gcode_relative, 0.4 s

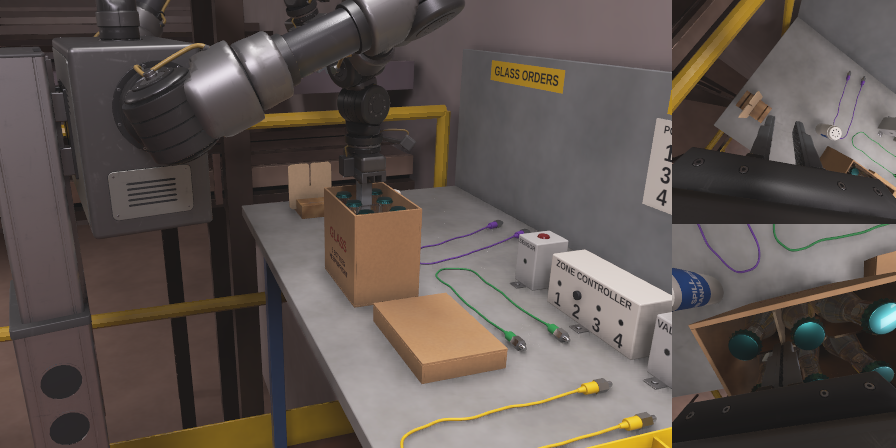R 451 -88 136, 2 0 -100, -16 -99 0, 2. L 526 243 381, 41 10 -90, 25 -97 0, 26. Base. Camera -98 -1064 504, 42 84 -33, 89 -45 0

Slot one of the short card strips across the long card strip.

T1 G91 G1 X-0.8 Y-0.3 Z-0.1 A0.0 B0.0 C0.0 S12.8
